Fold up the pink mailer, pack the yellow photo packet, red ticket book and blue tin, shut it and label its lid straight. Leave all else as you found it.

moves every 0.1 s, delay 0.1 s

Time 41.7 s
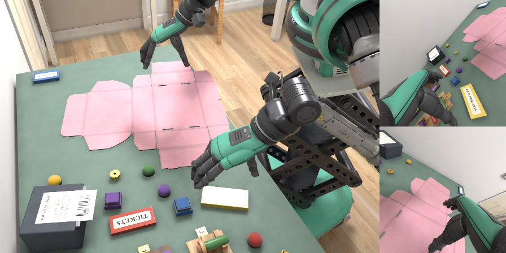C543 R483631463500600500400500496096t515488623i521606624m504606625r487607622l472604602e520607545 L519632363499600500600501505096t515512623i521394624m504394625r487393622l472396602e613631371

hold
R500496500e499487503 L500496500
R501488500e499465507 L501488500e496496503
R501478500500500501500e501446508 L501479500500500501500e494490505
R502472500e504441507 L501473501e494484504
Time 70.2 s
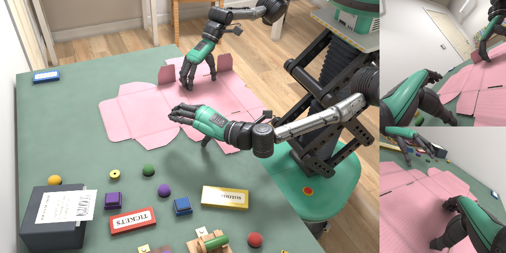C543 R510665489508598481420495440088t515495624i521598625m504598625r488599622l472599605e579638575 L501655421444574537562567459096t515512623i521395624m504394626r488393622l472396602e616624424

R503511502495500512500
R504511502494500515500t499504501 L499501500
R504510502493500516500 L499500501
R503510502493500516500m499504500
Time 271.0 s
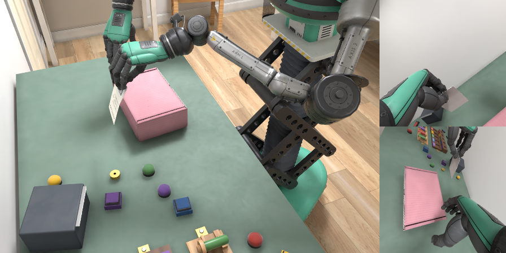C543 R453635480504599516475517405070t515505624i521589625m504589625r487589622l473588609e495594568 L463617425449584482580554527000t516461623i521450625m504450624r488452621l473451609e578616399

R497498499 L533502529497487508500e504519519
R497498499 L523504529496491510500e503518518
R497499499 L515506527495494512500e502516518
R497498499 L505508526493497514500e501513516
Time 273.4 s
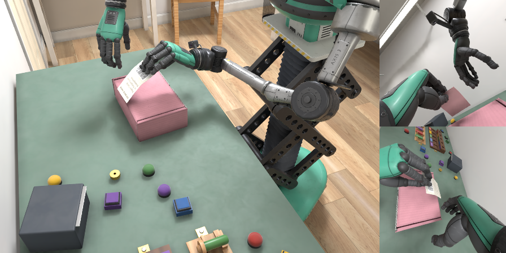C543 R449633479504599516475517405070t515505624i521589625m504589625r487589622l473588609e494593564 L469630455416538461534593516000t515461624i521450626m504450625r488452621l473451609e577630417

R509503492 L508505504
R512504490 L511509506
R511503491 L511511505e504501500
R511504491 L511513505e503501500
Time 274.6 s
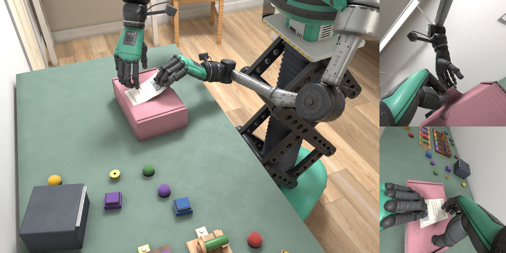C543 R463642463504599517475517405070t515505624i521589625m504589625r487589622l473588609e496599556 L477644459416538460534593516000t515461624i521450626m504450625r488452621l473451609e582633419

R500513501
R500511501
R500510500
R500513501
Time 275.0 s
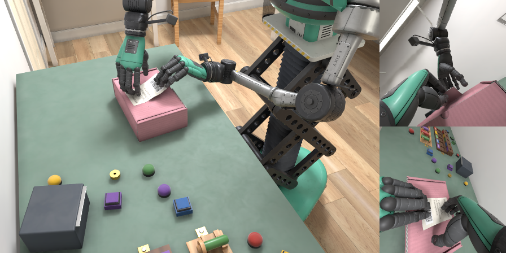C543 R463647463504599516475516404069t515505624i521589625m504588625r487589622l473588609e496600556 L477644460416538460534593516000t515461624i521450626m504451625r488452621l473451609e582633419

R500514501m501502501 Lt500492497i500504498m500504498
R500515502 L499498500t500497499i500501499m500501499
Ri500504500m501504501 L499496500t500501500i500499500m500499500
R501514503m501505501 L499495500i500497501m500498500r500498500l500498500
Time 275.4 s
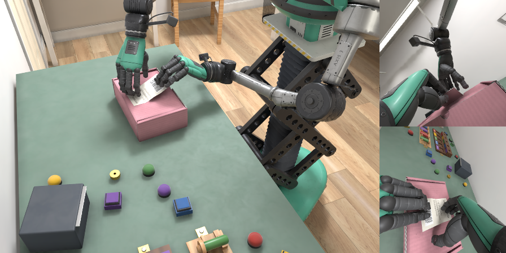C543 R463648462503599513475513404066t515505624i521586625m504586625r487589622l473588609e497601556 L477643460416538460534593516000t515463625i521451625m504451625r488452621l473451609e582632419

Ri499506500m500506501 L501496501t500500499i500496501m500497500r500497500l500497500
Rm500507501 L505498503t500501499i500494501m500497500r500497500l500497500
Ri499507500 L509499504t500503499i500490500m500493500r500492500l500493500
Ri499508500m501508501 L512499506t500503499i500486502m500491501r500491501l499489500
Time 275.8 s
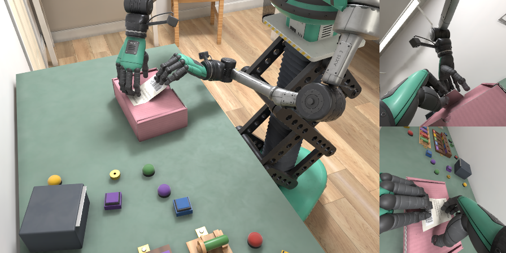C543 R463648462503599512475513404066t515505624i521586625m504586625r487589622l473588609e497601557 L478642460416538460534593516006t515470625i521450625m504447625r488448621l473448609e582633419

Rm501509501 L514498507i500487501r500492501l500492500
Ri499510500 L514498508t500498498i500496499m500496500l500494500
Ri498511500m500510502 L514498509501501500500r499498500l500497500
Ri498512500m499510502 L513499508t501495498
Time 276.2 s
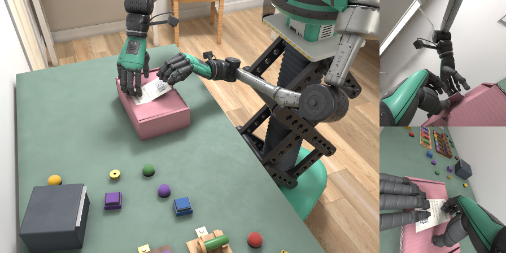C543 R464647462503599512476513404066t515505624i522585625m505587624r487589622l473588609e497601556 L482642461416537460534593515022t514475625i521438626m504439625r488439622l473438609e585633419

Ri498512499 L513499508t501494498r500499500
Ri497512499 L511499508t501493498
Ri498510498m498508501 L508499505
Ri498505499 Lt501495498
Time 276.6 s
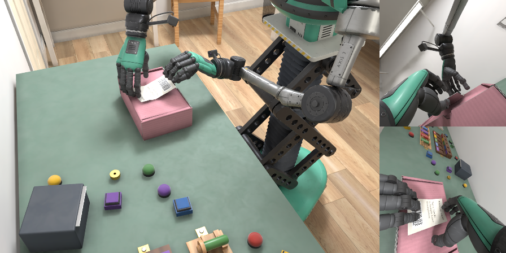C543 R464647462503599512476512404073t515505624i520595625m505591625r487589622l473588609e497601557 L486642464416537461534593516017t515471624i521439625m504439625r488438622l472436609e586634419

Ri500501500 Lt500497499
Ri500498500 Lt500499500
Ri501497500m498505502 Lt500501501
Ri501496501 L497501499
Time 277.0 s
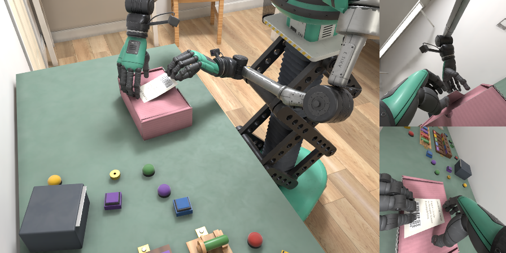C543 R464648462502599512476512404074t515504624i519596625m504591624r487589622l473589609e497601557 L486642464416537461534593516014t515467623i521439625m504439625r488438622l472436609e587634419

Ri501495501m498505503 L496502498t500502501
Ri502494501 Lt500502501
Ri502493501 L497502499
Ri502494501 Lt500501501
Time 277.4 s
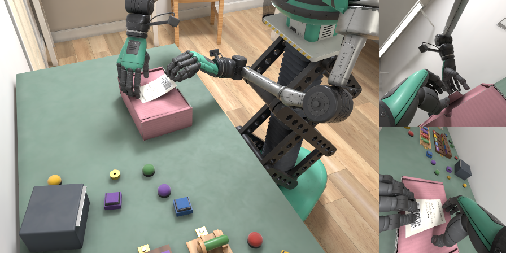C543 R464647461502599512476512404072t515504624i521593625m504590625r487589622l473589609e497601556 L486642464416537461534593516016t515470624i521439625m504439625r488438622l472436609e586634419

Ri501494500
Ri501494500m498506502
Ri501493500 Lt500501500
L499501500
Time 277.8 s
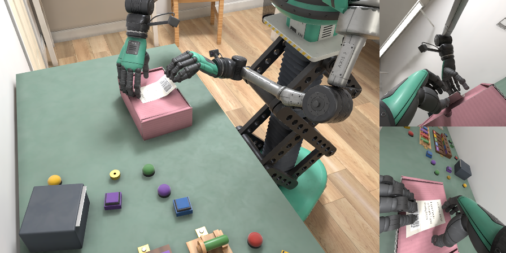C543 R464647461502599512476512404071t515504624i521592625m504589625r487589622l473589609e497601556 L486643464416537461534593516017t515471625i521439625m504439625r488438622l472436609e586634419

Ri501493501 L501501501
R499516506i501492501 L503501502
L504500502t499500500
R499517506 L504500502t500499500
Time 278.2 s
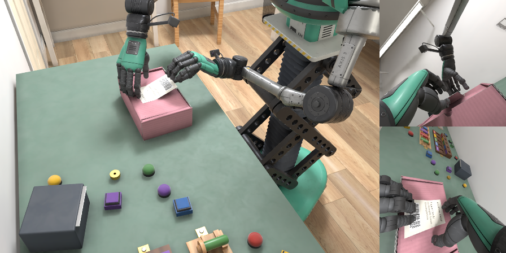C543 R464647461502599512476512404070t515504624i521590625m504589625r487589622l473589609e497602556 L487643464416537461534593516018t515472625i521439625m504439625r488438622l472436609e587634419

Ri500493500m498507502 L503501502t500497500
R498518505 L502501502t500496500
Rm498508502
hold
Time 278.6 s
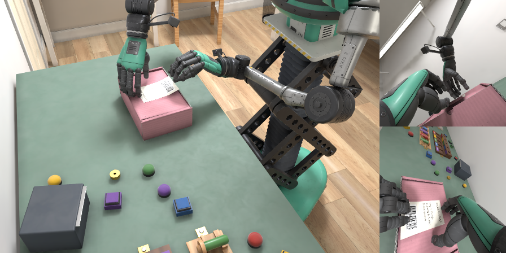C543 R464648461502599511476512404068t515504624i521586625m504588625r487589622l473589609e497602556 L489642465416537461534593516015t515468625i521439625m504439625r488438622l472436609e588634420

hold
R498511506i500498501 L506502495501505495500t500502500i500498500m500498500r500498500l500498500e507493483
R499505506m499509503 L514503492503511490500t500503500i500497500m500497500r500497500l500497500e516487468
R499499506i500499500 L518505491504514487500t500504500i500496500m500496500r500496500l500496500
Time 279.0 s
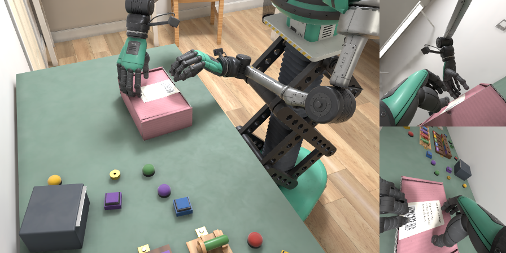C543 R464647462502599512476512404069t515504624i521587626m504590625r487589622l473589609e497601556 L491643464416541465538591515016t515469625i521438625m504437625r488437622l472435609e591632414

R501495505 L517508493504513486500
R508496506503502498500i500503500e498495504 L515514497504512485500m500499500
R515500506502503499500m499501500e500497508 L513519500503512485500t500502500i500498500m500498500r500498500l500498500
R513505505i500503500m501494498 L512522502502512485500t500504500i500496500m500496500r500496500l500496500
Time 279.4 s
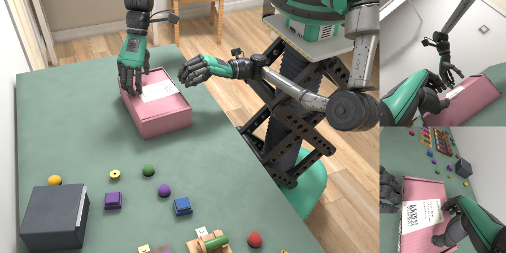C543 R466646464505599516474516405073t515504624i521587626m503597628r487589622l473589609e496600558 L497648463421559483558580511022t515472625i521435625m504434625r488434622l472432609e598626403

R506507502m501493498 L511523502502511485500
R502509500m501493498 L509523501502510485500
R501510500m501495499 L505520500502509486500
Rm501495500 L498513498501507491500
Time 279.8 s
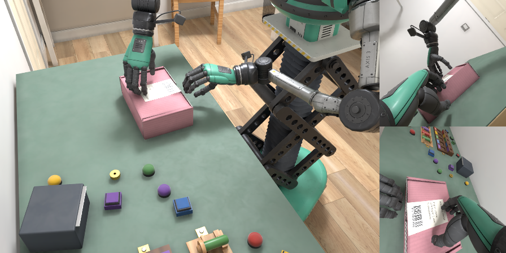C543 R468647464504599515473516405070t515504624i521588626m503591625r487589622l473590609e497601559 L502658464434575496575566503030t515475625i521431625m504430625r488430622l472428609e600621397

R502509503 L492507496501503495500
R507509505m502496500 L493503496
R512509507i499502500m502495500
R512509506 L498500499500500500500
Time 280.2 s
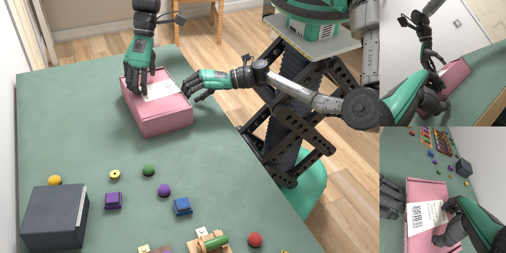C543 R469647464503599514472514405072t515504624i521590625m502593625r487589622l473590609e497601561 L501660463439579500579561501030t515476625i521431625m504430625r488432621l472428609e599620396

Rm504491500 Lr499497501
Ri501499500m504488501 Lr499496501
Ri501498500m505486501 Lr499495501
Rm505485501 L499499497500500499500t500503500i500497500m500498500r499492501l500497500
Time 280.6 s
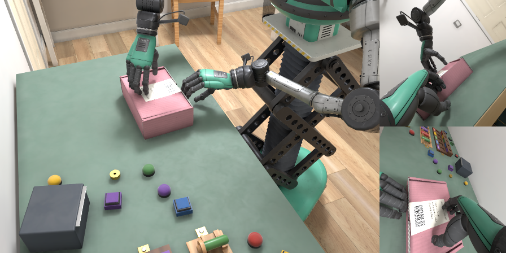C543 R470647465503599514471514405074t515504624i520591625m500596624r487589622l473590609e497601562 L501660464438579499579562501030t515476625i521431625m504430625r488433621l472428609e599620396

R503509501i501498500m505484500 L505486493500501493500m500497500r499490501
R500509500m506483500 L509472486500501486500r498489501e498474478
R499508501m506484500 L501465474499501482500t500505500i500495500m500494500r498486501l500495500e493464472
Rm505485500 L490471466499501481500r499489500e489462475
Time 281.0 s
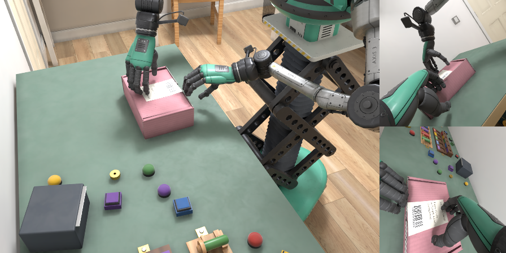C543 R469647464503599514472514405069t515504624i522587625m504589625r487589622l473590609e497601561 L504652458451587500587549500038t515479625i521427625m504427625r487425622l472424609e599611389

Ri499503500 L480484467499501483500m500497500r500493500
Ri499506500m502491500 L477496476500501486500r501502500
Rm502492500 L485506487500500491500r501505500
Ri498507500m501493500 L494509495
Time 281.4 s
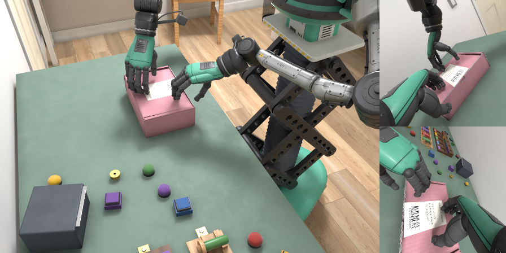C543 R469647464504599514473515405066t515504624i522586625m506585625r487589622l473590609e497601560 L497649448469595500595531499044t514482625i521424625m504424625r487421622l472421609e593603385

Ri498507500m501494500 L500512499
R501509503i498507500m501495500 L500511500r500501500
R497510501i499507500m501496500 L501510500
R493511499m501496499
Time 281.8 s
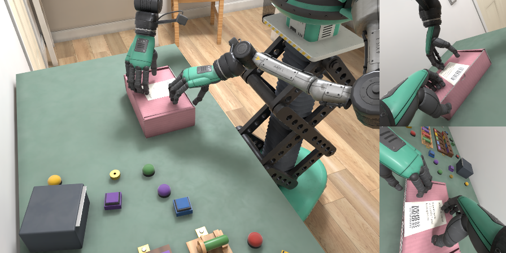C543 R469647464503599514473514405066t515504624i521587626m506585626r487589622l473590609e497601560 L497651448468595500595532499045t514483625i521423625m504423624r487423622l472421609e594604386

R489511498i499508499m500497499 L500509500m500501502
R488511498i498510499m499501500
R487511499i498512499m498506500 Li501502501
R487511499i497513499 Lm501503502
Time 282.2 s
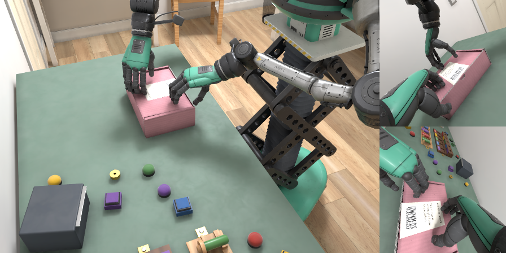C543 R467647463504599514474514404065t515505624i522585625m505584625r487589622l473590609e497601558 L497651448467594499594533499045t514483625i521423625m503422625r487423622l472421609e594604386

Ri497514499m499506500 Li500501500
Lm501504502
Ri497513499m499505501 Lm501504501
hold
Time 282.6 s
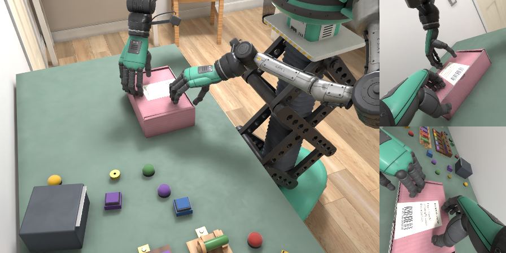C543 R465647462504599513474514404070t515505624i521590626m504588625r487589622l473590609e497601557 L497651448467594499594533499044t514483625i521424625m504422626r487423622l472421609e594604386

R496510501m499504501
R495504501 Lm501504501
R497498502
R505494505504502499500i499505499
R516492509504503499500i501495500
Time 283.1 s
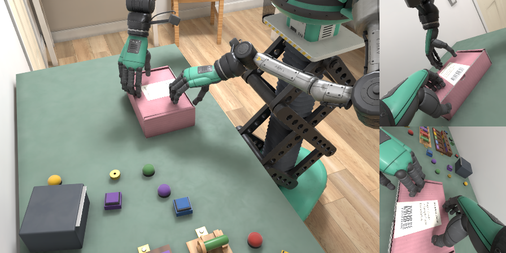C543 R465647463504599516474516405075t515505624i519599625m504591626r487589622l473590609e496600557 L496651448467594499594533499044t514483625i521424625m504424625r487423622l472421609e594604386

R526494514504504499500i502491501m500499500
R530499516504504499500i502492501m501498500
R521504511503503499500
R509508505
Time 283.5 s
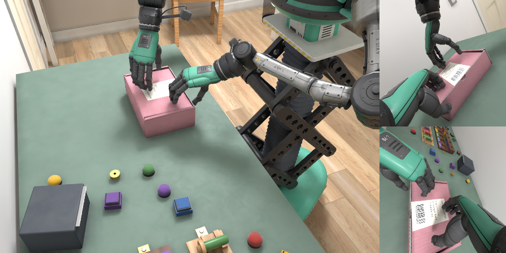C543 R476645469506598520469521407071t515504624i521590625m504591626r487589622l473590609e497601563 L496651448467594499594533499044t514483625i521424625m504424625r487423622l472421609e594604386

R502511501 Lm501502501
R502511501
R508509503
R514508506m500501500e501500507
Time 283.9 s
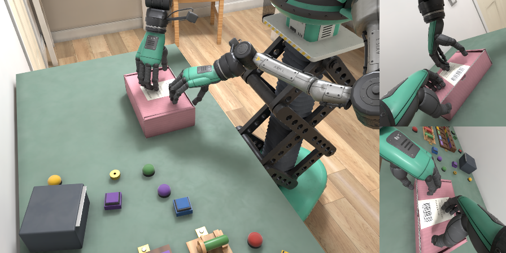C543 R477647469506598520468520408070t515504624i521589625m504589625r487589622l473590609e498602565 L496651448467594499594533499044t514483625i521424625m504424625r487423622l472421609e594604386

R517508507
R517508508 Lm501501502
R518508508
R519508509i502497500
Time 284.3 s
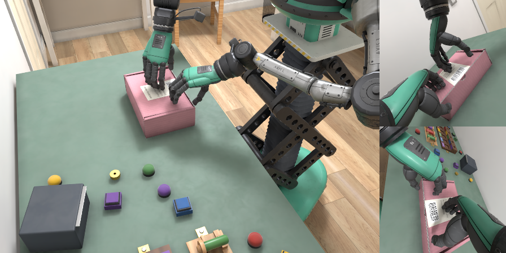C543 R483647472506598519467519407071t515504624i520591625m504590625r487589622l473590609e499602568 L497651448467594499594533499044t514483625i521424625m504424625r487423622l472421609e594604386

R518508509
R517508508 Lm500501502
R511508505i501497501m501500501
hold
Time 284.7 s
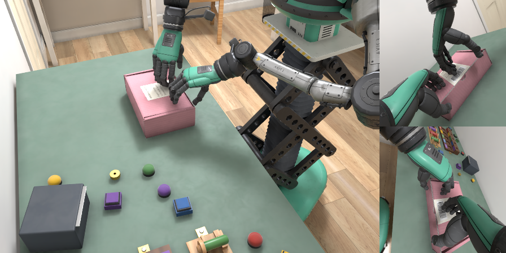C543 R490648474506598519467519407070t515504624i521590625m503590625r487589622l473590609e500603571 L497651448467594499594533499044t514483625i521424625m504424625r487423622l472421609e594604386

hold
hold
R504508503i501497500m501500501
R506508504 Lm501500502
R508508505503498498500
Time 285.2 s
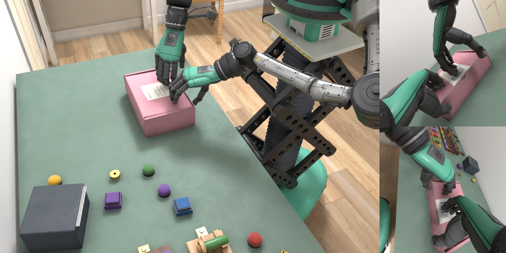C543 R491648474506598518468519407069t515504624i521589625m504589625r487589622l473590609e500603572 L497651448467594499594533499044t514483625i521424625m504424625r487423622l472421609e594604386

R507506505 L501508500
R505495504 L500499500
R501482504i500501500 L500488499
R496473506500501499500i499502500 L501479496
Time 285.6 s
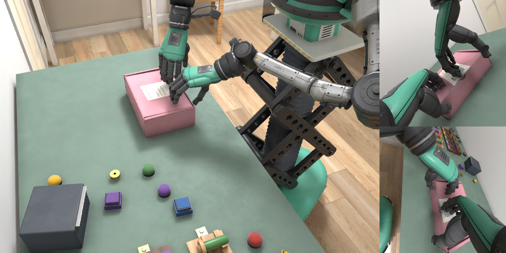C543 R493646476506598520469521407069t515504624i522587625m505590626r487589622l473590609e500602573 L497650448468595499595532499044t514483625i521424625m505424627r487423622l472421609e594604385

R492472513499502500500t500498500i499504500m500502499r500503500l500503499 L503474491501501498500t501502500i500498500m499498499r500499500l500498500
R487478524497503501500m499502499 L507477483500502498500t501503500i500496500m499497499r500497500l500497500
R481482533495505502500t500497500i500503500m499502500l500503499 L510481475500502498500t500501500i500498500m499499499r500499500l500499500
R476487539494507502500i500502500m500502500r500502500l500502499 L513485468500503497500t500505500i500495500m500495499r500495500l500495500
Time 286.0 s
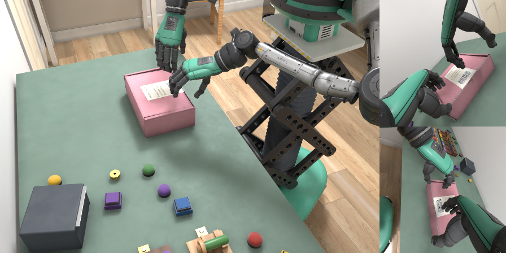C543 R489636483506598517466518408073t515503624i521591625m504591625r487592622l473593608e501597582 L499641443471596500596529498048t515484625i521421625m504422626r487421622l472419609e598595381

R474489541494507503500t500497500i500503500m500503500r500502500l500502499 L513486463500504496500t500502500i500498500m500498499r500498500l500498500
R474490542493507503500t500497500r500503500l500503499e523477545 L514487460500504496500t500507500i500494500m500493500r500493500l500494500
R475490543493507503500t500497500i500503500m500503500r500503500 L514487459500503496500t500502500i500498500m500498500r500498500l500499500
R475489543493507503500t500498500r500503500l499504498 L515487459499503496500t500507500i500494500m500494500r500494500l501497500
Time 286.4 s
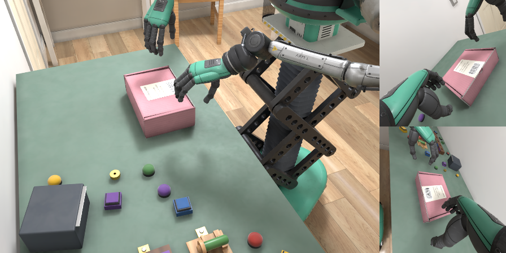C543 R478631499503600507456507410080t515499624i521594625m504594625r487595622l473594607e511588600 L504635428475597502597525493058t515489625i521417625m504417625r487416622l472413610e612582378

R476490540494506503500i500502500m500502500 L513487462499503496500t500506500i500495500m500495500r500495500l500495499
R484494526496504502500 L509492476500502497500m500495500
L503497491i500498500
hold
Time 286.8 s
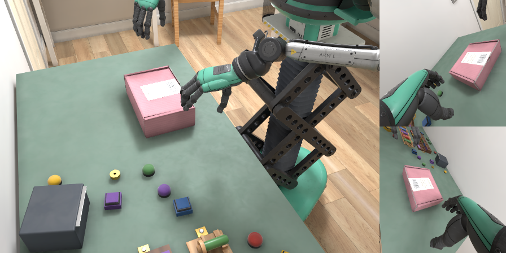C543 R471628512500600499450499414084t514498624i521596625m504596625r487597622l473594607e518581609 L509631416479598502597521489069t515495625i521412625m504411625r487411622l472409609e619575378

L499501499500500500500
hold
hold
L501500501
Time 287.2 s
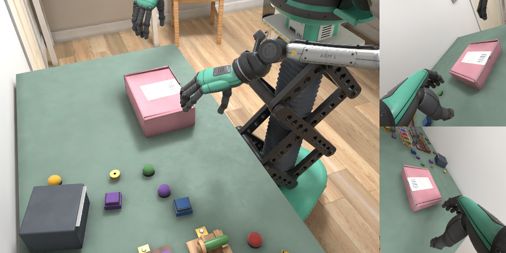C543 R470628512500600499450499414084t514498624i521596625m504596625r487597622l473594607e518581609 L509631415479598502597521489070t515496625i521411626m504411625r487411622l472409608e619575378

hold
hold
hold
hold
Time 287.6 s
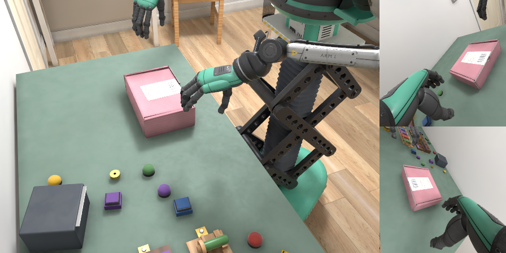C543 R470628512500600499450499414084t514498624i521596625m504596625r487597622l473594607e518581609 L509631416480598502597521489070t515496625i521411626m504411625r487411622l472409608e619575378

hold
hold
hold
hold
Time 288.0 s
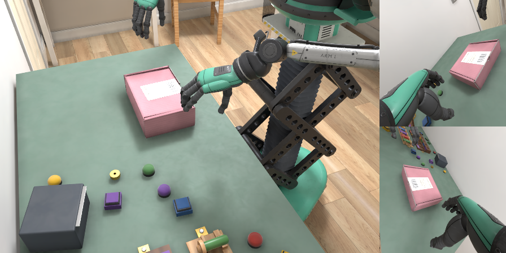C543 R471628512500600499450499414084t514498624i521596625m504596625r487597622l473594607e518581609 L509631416480598502597521489070t515496625i521411626m504411625r487411622l472409608e619575378

hold
hold
hold
hold
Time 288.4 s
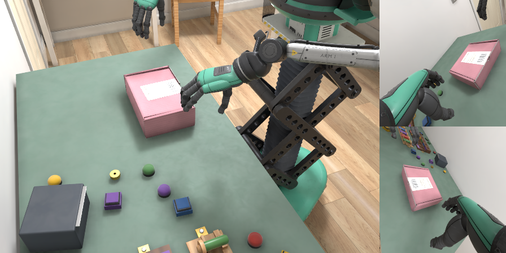C543 R471628512500600499450499414084t514498624i521596625m504596625r487597622l473594607e518581609 L509631416480598502597521489070t515496625i521411626m504411625r487411622l472409608e619575378

done
